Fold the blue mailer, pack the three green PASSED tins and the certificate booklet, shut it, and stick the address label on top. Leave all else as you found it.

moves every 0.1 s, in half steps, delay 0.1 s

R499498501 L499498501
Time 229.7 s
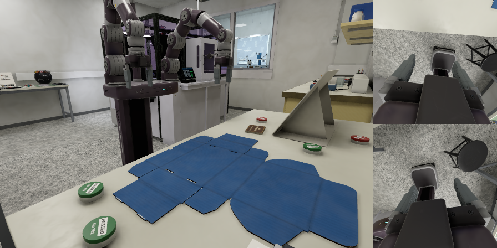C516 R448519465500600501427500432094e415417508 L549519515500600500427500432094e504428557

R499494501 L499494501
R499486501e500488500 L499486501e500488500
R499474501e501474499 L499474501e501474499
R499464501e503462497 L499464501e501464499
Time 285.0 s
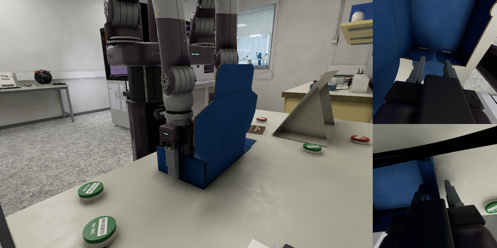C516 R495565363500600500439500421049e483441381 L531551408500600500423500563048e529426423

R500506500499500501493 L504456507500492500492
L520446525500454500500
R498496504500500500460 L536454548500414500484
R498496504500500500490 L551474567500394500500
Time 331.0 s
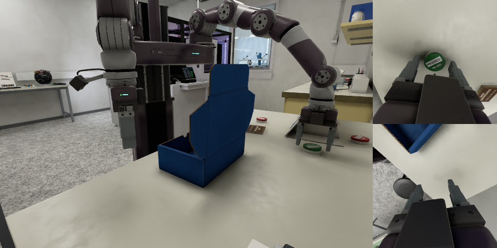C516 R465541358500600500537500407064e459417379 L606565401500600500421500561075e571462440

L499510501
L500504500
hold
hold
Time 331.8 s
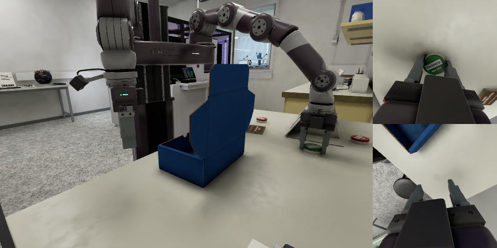C516 R465541358500600500537500407064e459417379 L606568401500600500421500561052e571465441

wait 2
L494452500500500500490
L485406495
L459398491
L431418495
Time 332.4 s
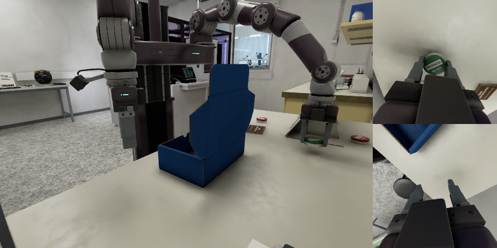C516 R465541358500600500537500407064e459417379 L604556400501600499421501561052e570448439

L414444522
L410466553
L410478571
L410484577
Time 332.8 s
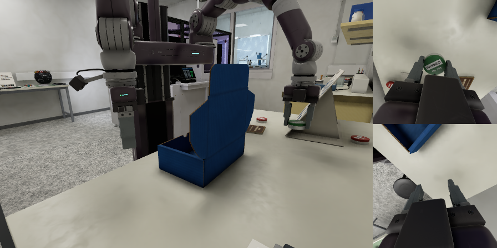C516 R464541357500600500537500407064e459417379 L589546404501600499421501561052e563432438

L412486578
L412486575
L405488565
L399490549
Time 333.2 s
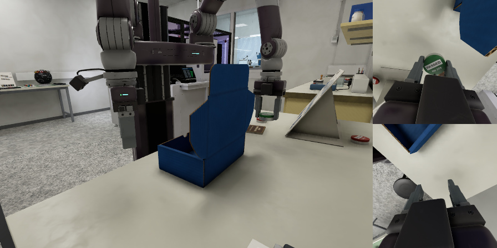C516 R465541358500600500537500407064e459417379 L569543419501600499421501561052e556420441

L393492519
L393496487
L403496453
L417494430
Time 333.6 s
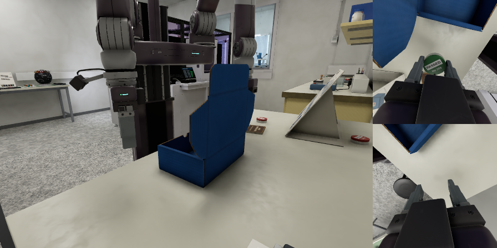C516 R465541358500600500537500407064e459417379 L547542423501600499421501561052e541416438

L427494415
L435498411499500501500
L447526424
L460562444
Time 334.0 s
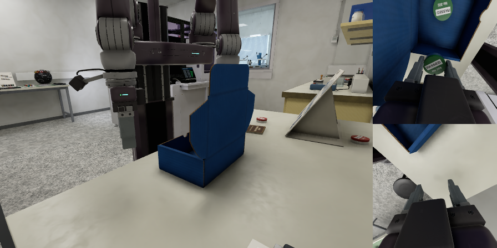C516 R464541357500600500537500407064e459417379 L529542403500600500421500561052e526422429

L477590469
L493600490
L500578500
L500548503
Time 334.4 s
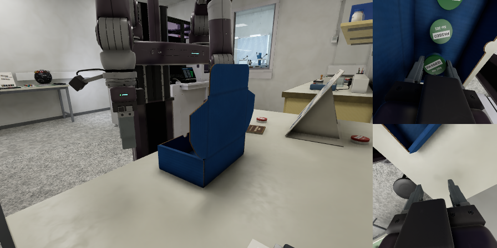C516 R464541357500600500537500407064e459417379 L525559397500600501421499561052e524437425

L500526503
L500516503
hold
L501500501500500500512
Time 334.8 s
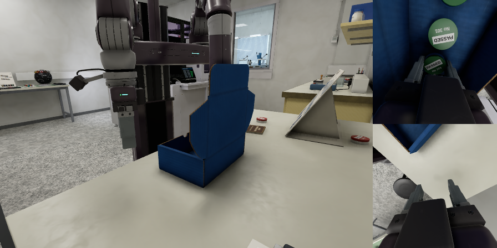C516 R464541358500600500537500407064e459417379 L525567398500600500421500561052e524445424

hold
hold
hold
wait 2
L500450503
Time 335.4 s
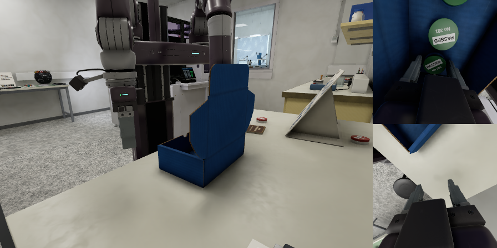C516 R464541357500600500537500407064e459417379 L525567397500600500421500561064e524445424

L501400504
L505384514
L516398532501498499506
L534436561501496499500
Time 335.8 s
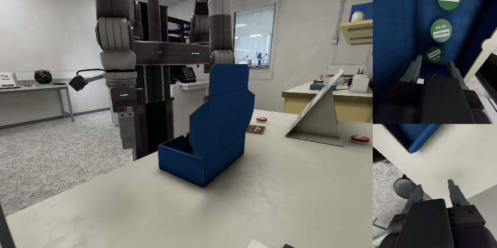C516 R464541357500600500537500407064e459417379 L526550399500600499421500561064e524429427

L548478589501494501506
L558502602501492501500
L565510601501494499504
Re501500499 L571514595501494499500e565504535
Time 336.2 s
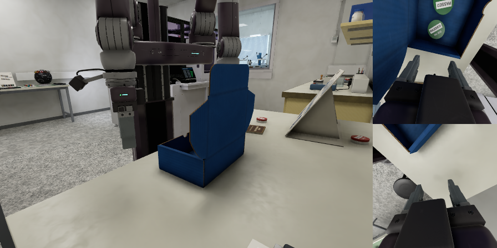C516 R464541358500600500537500407064e459417379 L535543415500600499418500557074e532418434

L575516591501494501505
L578514588501494501500
L580514584501492501504e586512549
L583514582501492499500e582514557
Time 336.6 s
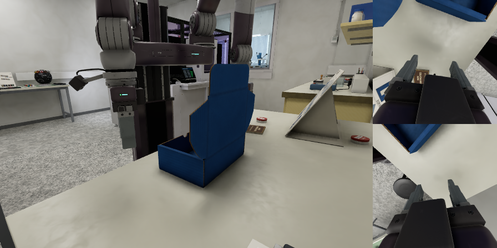C516 R464541357500600500537500407064e459417379 L553547437499600499415500553087e554420444

L584514583500494497504e582514566
L581516583500494497500e582518572
R500498503 L574526578501494499500
L557554559501494499500
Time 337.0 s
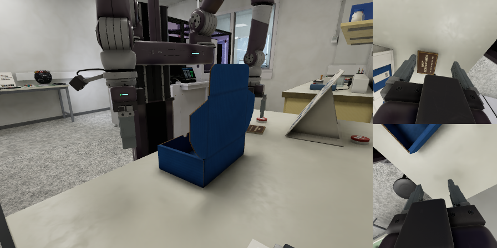C516 R465541358500600500537500407064e459417378 L569550453500600499413500549091e567423455

L534576537
L513556518
hold
L499500501
